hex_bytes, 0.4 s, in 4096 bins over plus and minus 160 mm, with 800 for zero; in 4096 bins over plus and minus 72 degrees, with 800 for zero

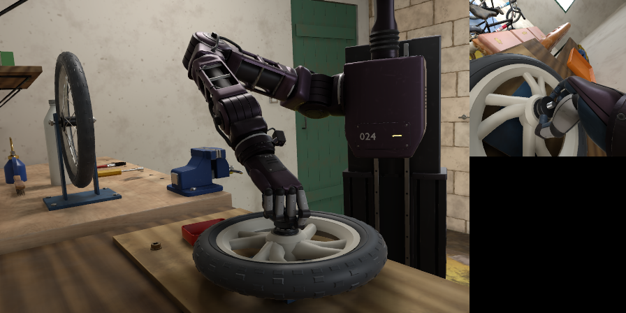R 67 188 569, 0 100 1, 52 1 -86, 19, tips 14 17 91, 14 59 91, 5 39 57, -8 34 50, -18 34 45. Base. Camera 278, -1 12 99, 100 6 0

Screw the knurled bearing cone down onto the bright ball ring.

7FD7E98008057FB9BEF2D8008008008008008007FF8067EE80180C7F8800800800800800800
